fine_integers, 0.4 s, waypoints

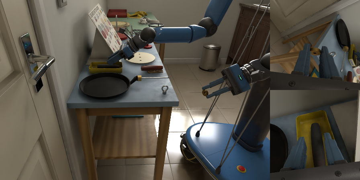R 687 -324 55, 76 -31 -57, -39 -92 -1, 37. L 457 120 75, 84 -28 -47, 13 -73 68, 22. Base. Camera 911 544 418, -33 -79 -52, -93 37 1
68650,-32404,5536,25869,-5256,13474,3743,45699,11965,7480,22013,6148,11359,2161,0,0,0

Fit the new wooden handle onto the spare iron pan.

54675,-26403,6872,26588,-3548,13878,4622,45654,11959,7531,22010,6149,11364,24,-3,-10,-2
